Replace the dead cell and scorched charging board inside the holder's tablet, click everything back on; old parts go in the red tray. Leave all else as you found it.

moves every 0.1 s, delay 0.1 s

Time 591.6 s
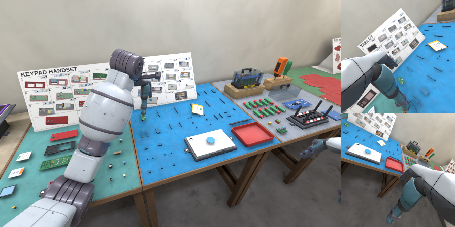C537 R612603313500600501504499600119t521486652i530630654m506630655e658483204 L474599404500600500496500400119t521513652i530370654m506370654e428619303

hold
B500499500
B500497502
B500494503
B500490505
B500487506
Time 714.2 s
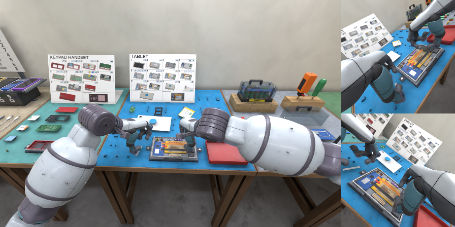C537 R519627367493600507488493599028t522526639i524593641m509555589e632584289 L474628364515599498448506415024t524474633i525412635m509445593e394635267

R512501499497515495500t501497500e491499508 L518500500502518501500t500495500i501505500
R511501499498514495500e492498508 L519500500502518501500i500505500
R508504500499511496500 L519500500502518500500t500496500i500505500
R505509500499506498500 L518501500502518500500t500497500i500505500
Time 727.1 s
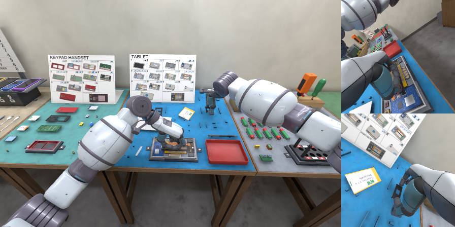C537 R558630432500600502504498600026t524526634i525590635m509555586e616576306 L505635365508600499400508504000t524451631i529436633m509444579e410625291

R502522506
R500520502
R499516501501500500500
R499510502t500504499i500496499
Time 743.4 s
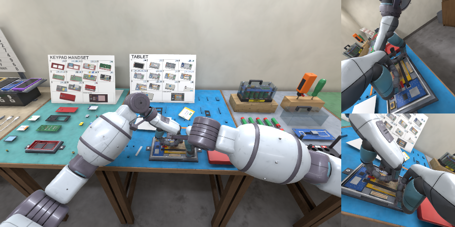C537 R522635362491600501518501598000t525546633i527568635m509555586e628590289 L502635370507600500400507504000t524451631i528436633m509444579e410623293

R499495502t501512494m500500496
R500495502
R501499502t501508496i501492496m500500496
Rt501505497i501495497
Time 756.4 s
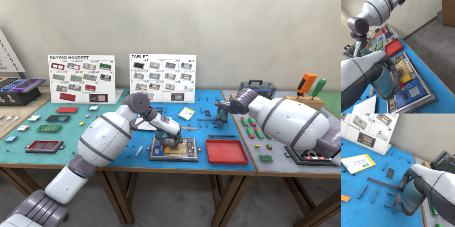C537 R569638415486599504518498598008t524539633i526580635m509555592e634582288 L502635370507600500400507504000t524451631i528436633m509444579e410623293

Ri500499500
Ri500499500
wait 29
R500504502
R500505502
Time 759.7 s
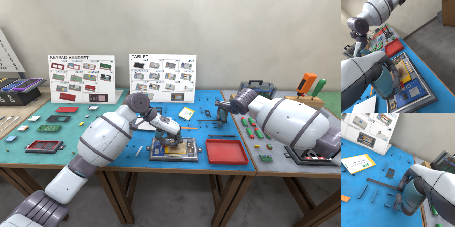C537 R569638415486599504518498598007t524539633i526578635m509555592e634582288 L502635370507600500400507504000t524451631i528436633m509444579e410623293

R501505505
R501503508
R502503510
R501502510500500500500
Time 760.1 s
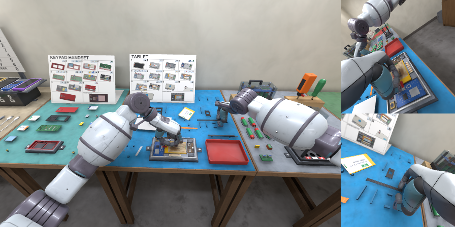C537 R569639416486599504518498598007t524539633i526577635m509555592e633582289 L502635370507600500400507504000t524451631i528436633m509444579e410623293

R501499508
R500496504i500502501
R500494502
R500495501i500501500
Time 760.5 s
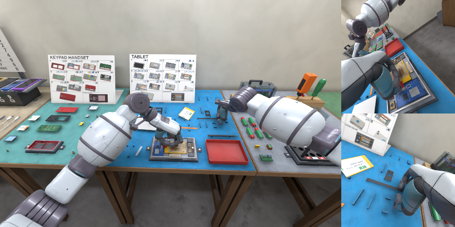C537 R570638418486599505518498598007t524539633i526578635m509555592e632582290 L502635370507600500400507504000t524451631i528436633m509444579e410623293

R500495502
R500495502
R500497502
hold
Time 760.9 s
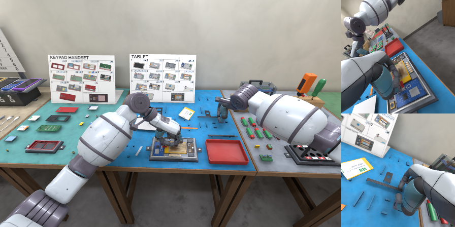C537 R570635418486599505518498598008t524539633i526579635m509555592e633581291 L502635370507600500400507504000t524451631i528436633m509444579e410623293

R500502502
hold
Ri500499500
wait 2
R500505498e503498498
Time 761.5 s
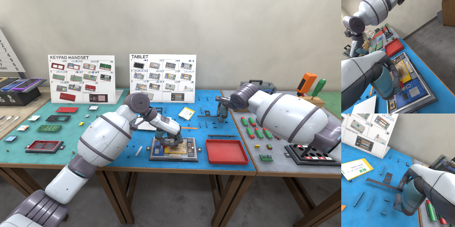C537 R570634418486599505518498598007t524539633i526578635m509555592e633581291 L502635370507600500400507504000t524451631i528436633m509444579e410623293

R499509495
R499510494
R499510495
R500509498
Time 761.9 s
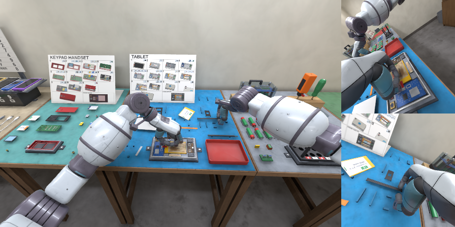C537 R569637416486599505518498598007t524539633i526578635m509555592e634581289 L502635370507600500400507504000t524451631i528436633m509444579e410623293

R500508500i499500500
R500508501
R500507502
R501506503
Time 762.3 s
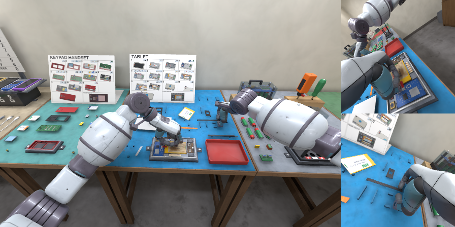C537 R569639415485599505518498598007t524539633i526578635m509555592e634582289 L502635370507600500400507504000t524451631i528436633m509444579e410623293

R501506504
R501505505i499502501
R501505506
R501505506
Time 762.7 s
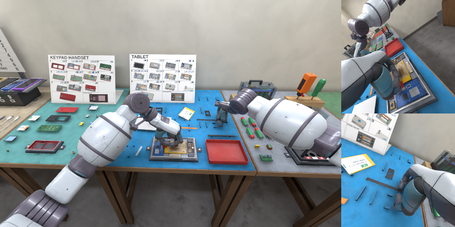C537 R569639417486599505518498598008t524538633i526578635m509555592e633582290 L502635370507600500400507504000t524451631i528436633m509444579e410623293

R501504506t500500501
R501502505
R500499504
R500495503
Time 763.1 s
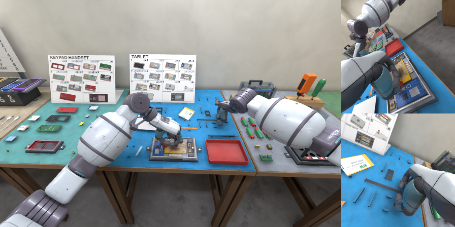C537 R570639418486599504518498598008t524538633i526579635m509555592e632582290 L502635370507600500400507504000t524451631i528436633m509444579e410623293

R500491502i500499500
R500493502
hold
hold
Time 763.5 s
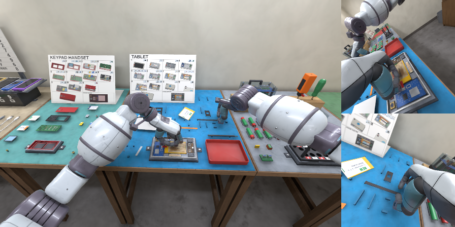C537 R570636418486599505518498598008t524538634i526578635m509555592e633581290 L502635370507600500400507504000t524451631i528436633m509444579e410623293

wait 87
L500500500
L500487501499499500500
L499481501499494499500t501498499i500501499m500501503
L497483499499489498500t500503500i499495500m500500507
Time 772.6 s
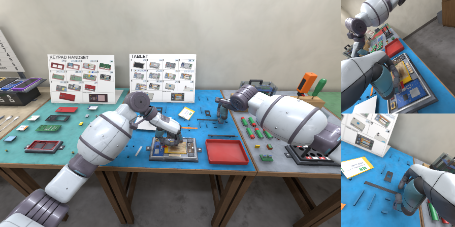C537 R570636417486599504518498598008t524538634i526578635m509555592e633581289 L502633369507600499400507504000t524451633i528436635m509444579e410622293

L496492498498485498500t500506501i498491501m500503510
R500498499 L496497499497483498500i499492501m500501510
R499488499e503492501 L497500500497482498500m500502505e497512485
R496477497500499500500t500502500i500498500e505488501 L497501500497482497500m499499504
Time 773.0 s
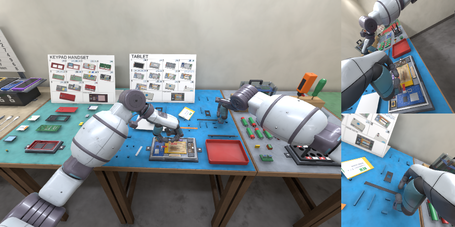C537 R570636418486599504518498598008t524538634i526578635m509555592e633581290 L501628369510600498402509483000t524456633i527428635m509447589e407624290

R486478488501493500500t500505500i501495500e507491497 L497501499497482497500
R475489478502486499500e509497492 L496500498497482498500
R468497472503483499500t500504500i501495500e509500490 L496500498498482498500m500499501
R466500471502482500500t500503500i500495500 L497501499498482498500
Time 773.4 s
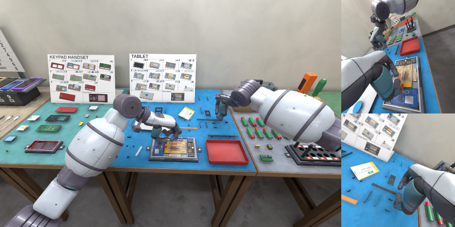C537 R562628411486599505505495600001t524542634i527573635m509555592e637578287 L500628369515599496412511454000t524457634i527426636m508446592e406630282

R465501470502481500500t500503500i500495500 L497501499497482498500
R465502470502481500500t500504500i500495500 L497501500497482498500
R465502470502481500500t500504500i501495500 L496501499497483499500
R465500470502481500500t500504500e503500497 L496500499498483499500
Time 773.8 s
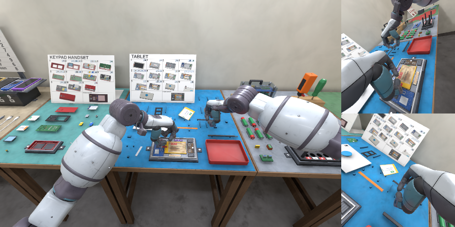C537 R547628399486599505478492597000t524546634i527568636m509555592e638579284 L498629369519598496427511432001t524457634i527426636m508446593e406634277

R464500470502481500500t500505500e502499499 L497501499498482498500
R464500470502481500500t500501499i500498499 L497501499497482498500
R464501470502481501500t500502498i500497498m500500498 L497500499497482498500
R465501470502481501500t500502498m500500496 L496500499497482499500
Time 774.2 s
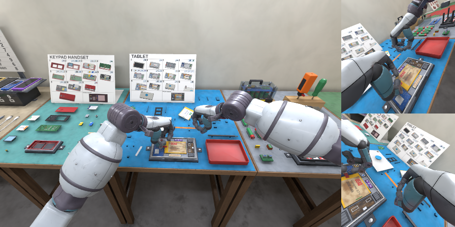C537 R532628386486599505452488587000t524549634i528566636m509555592e639579284 L497629368523597497448510415001t524457634i527426636m508446593e409638272

R465501470502481500500e495500505 L497501498497482499500
R465500471502482500500m500500496e494498507 L497501498497482499500
R468500474502483500500m500500497 L497501498497482498500
R473501478502485500500 L497500499498482498500
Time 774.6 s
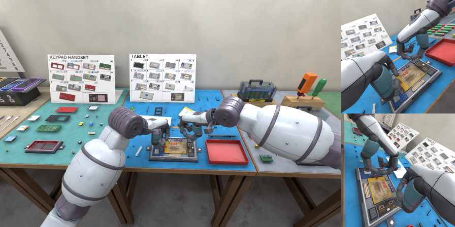C537 R517628374485599505431485571000t524549633i528565635m509555588e636579287 L495629368526597499473507404001t524457634i527426636m508446593e414642269

R482504484501490500500 L497501499498483499500
R490508491500495500500m500500499 L497500499497483499500
R496512497i500498499 L497500499497484499500
R498514499500499501500 L498502499498485499500
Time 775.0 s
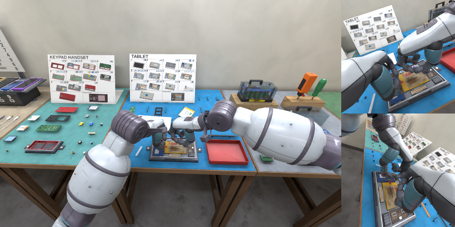C537 R511629368485599505423485561000t524549633i528565635m509555586e635580288 L494629367529596502495504400001t524457634i527426636m508446593e418645267

R500512500t500502499i500499499 L499509499498490500500
R500509500 L500514499
R500508500 L499511500500499500500
R500509500
